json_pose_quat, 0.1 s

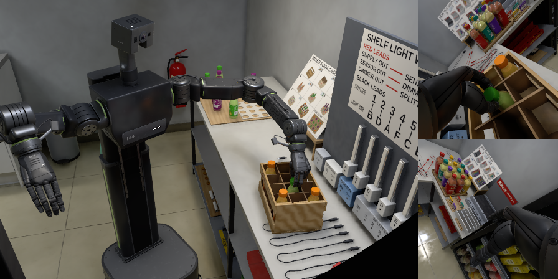R 500 -443 1251, 0 0 -100, 100 -1 0, 81, tips 13 -10 103, 18 89 104, 3 90 105, -11 90 102, -24 88 86. L 602 354 966, -1 1 -100, -86 50 1, 27, tips 13 -17 105, 20 -58 105, 6 -57 105, -8 -36 47, -18 -35 43. Base. Camera 1239 -550 1806, -67 53 -52, 62 78 -1
{"right": {"position": [0.500, -0.443, 1.251], "rotation": [0.002, -0.710, -0.704, 0.000], "gripper": 0.081, "thumb": [0.013, -0.010, 0.103], "index": [0.018, 0.089, 0.104], "middle": [0.003, 0.090, 0.105], "ring": [-0.011, 0.090, 0.102], "little": [-0.024, 0.088, 0.086]}, "left": {"position": [0.602, 0.354, 0.966], "rotation": [0.004, 0.498, -0.867, -0.006], "gripper": 0.027, "thumb": [0.013, -0.017, 0.105], "index": [0.020, -0.058, 0.105], "middle": [0.006, -0.057, 0.105], "ring": [-0.008, -0.036, 0.047], "little": [-0.018, -0.035, 0.043]}, "base": [0.000, 0.000, 0.000]}

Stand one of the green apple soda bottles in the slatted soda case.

{"right": {"position": [0.500, -0.442, 1.252]}, "left": {"position": [0.594, 0.370, 0.995], "gripper": 0.032, "thumb": [0.013, -0.014, 0.105], "index": [0.020, -0.062, 0.105], "middle": [0.006, -0.062, 0.105], "little": [-0.018, -0.034, 0.043]}}
